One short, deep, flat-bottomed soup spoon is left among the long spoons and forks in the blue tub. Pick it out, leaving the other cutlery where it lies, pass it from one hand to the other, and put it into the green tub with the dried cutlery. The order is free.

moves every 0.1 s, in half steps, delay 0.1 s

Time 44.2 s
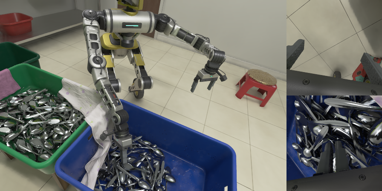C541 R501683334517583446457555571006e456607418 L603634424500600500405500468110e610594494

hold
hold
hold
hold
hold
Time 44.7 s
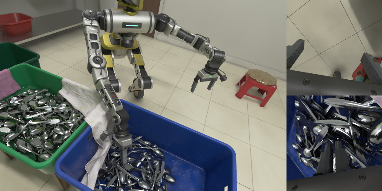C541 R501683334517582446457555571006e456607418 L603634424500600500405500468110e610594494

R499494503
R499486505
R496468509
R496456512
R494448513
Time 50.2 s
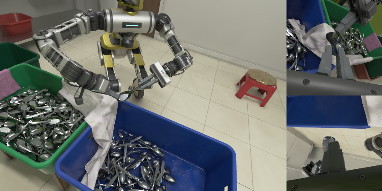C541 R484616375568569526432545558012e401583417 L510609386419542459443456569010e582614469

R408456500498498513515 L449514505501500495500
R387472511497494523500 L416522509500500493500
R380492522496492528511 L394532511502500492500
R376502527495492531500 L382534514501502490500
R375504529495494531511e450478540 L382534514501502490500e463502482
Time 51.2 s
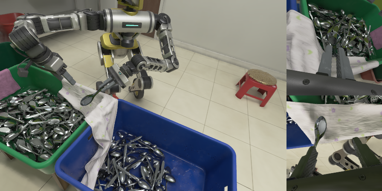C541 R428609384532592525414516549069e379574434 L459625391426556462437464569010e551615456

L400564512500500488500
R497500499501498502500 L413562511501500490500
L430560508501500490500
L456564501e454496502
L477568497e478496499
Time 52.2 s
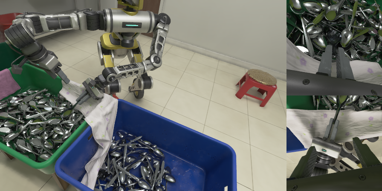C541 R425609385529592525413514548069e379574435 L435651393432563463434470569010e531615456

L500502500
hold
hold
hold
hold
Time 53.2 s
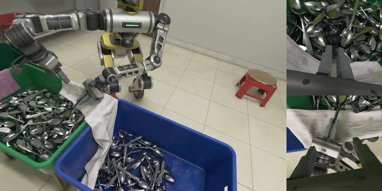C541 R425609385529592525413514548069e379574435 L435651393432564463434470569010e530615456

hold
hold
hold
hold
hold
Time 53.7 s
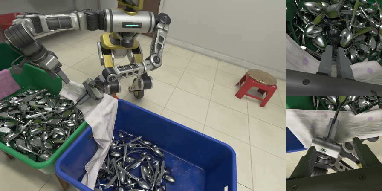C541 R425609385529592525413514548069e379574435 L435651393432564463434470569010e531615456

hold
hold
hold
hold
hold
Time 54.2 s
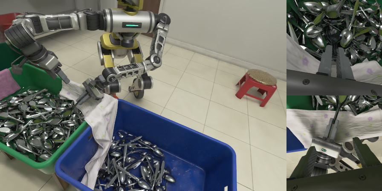C541 R425609385529592525413514548069e379574435 L435651393432564463434470569010e531615456

L500500500500500500512
hold
hold
hold
hold
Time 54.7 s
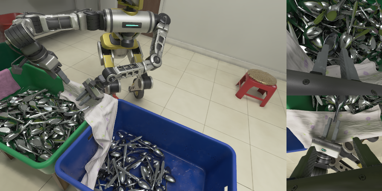C541 R425609385529592525413514548069e379574435 L435651393432564463434470569022e531615456

L503486501
L507466503500500500506
L520442506
L532424511500500500514
L548416510
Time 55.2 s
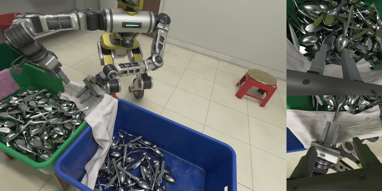C541 R425609385529592526413514548069e379574435 L438643394432564463434470569041e537612454

L557420512500500500512
L564426513e565474488
L565428514500502500506
L557440512
L542456507
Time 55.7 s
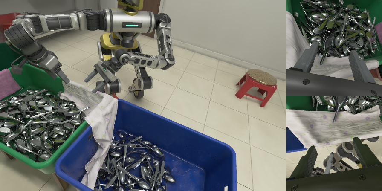C541 R425609385529592526413514548069e379574435 L453622398432563463434470569060e553607451

L524474504
hold
hold
hold
hold
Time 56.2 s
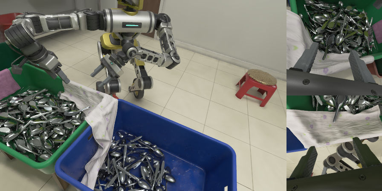C541 R425609385529592526413514548069e379574435 L458618399432564463435470569060e555605451

hold
hold
hold
hold
hold
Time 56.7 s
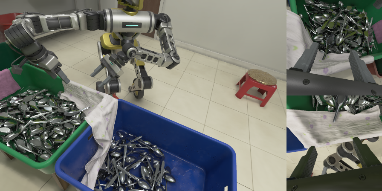C541 R425609385529592525413514548069e379574435 L458618399432564463435470570060e555605451

hold
hold
hold
hold
hold
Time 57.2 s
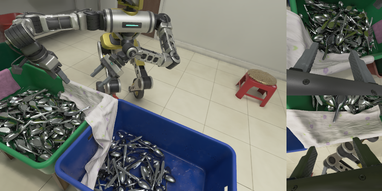C541 R425609385529592525413514548069e379574435 L458618399432564463435470570060e555605451

done
